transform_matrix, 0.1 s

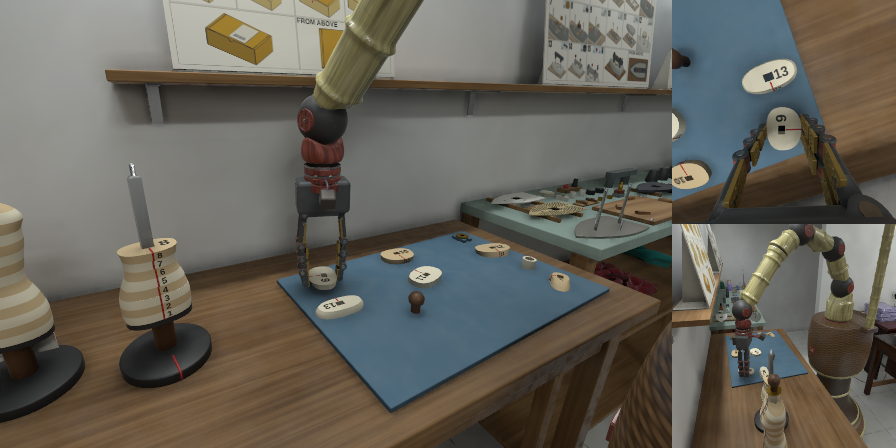R 644 148 44, 1 0 -100, 42 91 1, 52. Camera 148 473 355, 76 -55 -34, -58 -81 1
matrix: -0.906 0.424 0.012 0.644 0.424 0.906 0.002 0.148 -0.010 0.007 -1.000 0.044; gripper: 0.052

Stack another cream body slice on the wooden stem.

matrix: -0.959 0.284 0.010 0.641 0.284 0.959 0.003 0.167 -0.008 0.006 -1.000 0.084; gripper: 0.048
